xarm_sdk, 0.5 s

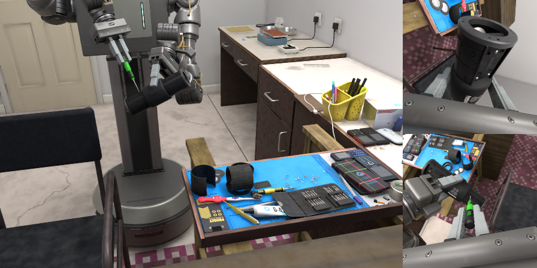R 515 0 322, 47 34 -81, 57 -82 -1, 16. L 571 99 234, 72 -24 -65, 50 -46 73, 69. Camera 1620 47 611, -88 15 -46, 18 98 -3
right.set_servo_cartesian([515.0, -0.3, 321.8, -179.1, -35.7, 34.1])
right.set_gripper_position(121)
left.set_servo_cartesian([571.4, 98.5, 233.7, 131.4, -12.2, 60.8])
left.set_gripper_position(534)

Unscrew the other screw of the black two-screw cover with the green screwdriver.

right.set_servo_cartesian([515.2, 0.7, 324.3, -179.2, -35.9, 34.2])
right.set_gripper_position(0)
left.set_servo_cartesian([569.9, 98.0, 235.8, 131.1, -11.8, 60.6])
left.set_gripper_position(389)
